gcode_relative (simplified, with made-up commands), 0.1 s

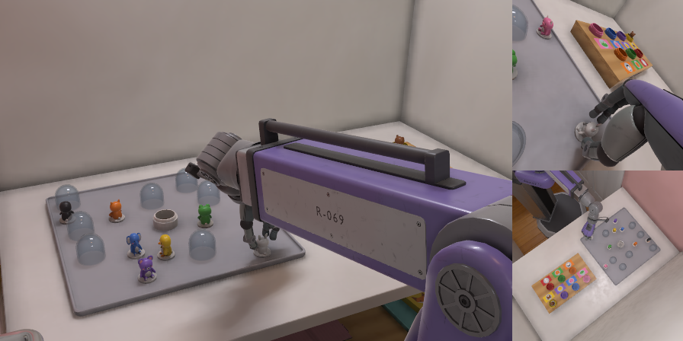R 487 -331 43, 0 -1 -100, -19 -98 1, 30, tips 16 23 122, 24 68 123, 7 68 123, -9 31 78, -19 32 70. Base. Camera 60 447 605, 44 -78 -43, -87 -49 0

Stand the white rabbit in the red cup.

G91 G1 X0.0 Y0.0 Z0.0 A0.0 B0.0 C0.0 S17.7
M100 (thumb) -0.5 2.2 0.0
